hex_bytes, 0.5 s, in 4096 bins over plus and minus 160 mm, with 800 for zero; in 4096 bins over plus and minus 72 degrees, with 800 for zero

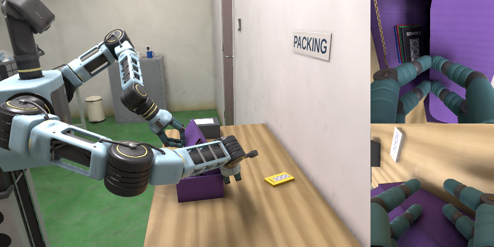R 112 480 882, 6 65 75, 22 73 -65, 26, tips 19 -21 131, 19 21 131, -19 21 131, -19 -21 132. L -42 381 918, 62 78 6, 77 -63 8, 0, tips 19 5 130, 19 -7 130, -19 -7 131, -19 4 130. Base. Camera 548, -2 33 94, 100 7 0

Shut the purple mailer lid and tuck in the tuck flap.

8375F168A7E77F2807C228008008008008008008008008008008008008017EA7C57FA808806FFF8007B87DC8008597C68008587C58007A67C5800800800
